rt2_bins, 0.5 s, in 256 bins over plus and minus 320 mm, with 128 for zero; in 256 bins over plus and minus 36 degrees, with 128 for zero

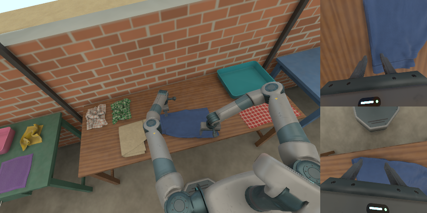R 493 -100 85, 4 0 -100, 29 96 1, 84. L 789 159 56, 0 1 -100, -100 2 0, 50. Base. Camera 88 235 1198, 56 -3 -83, -22 -97 -11

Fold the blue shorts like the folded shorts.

0 127 150 132 126 110 142 97 119 133 138 127 128 60 152 128 128 128
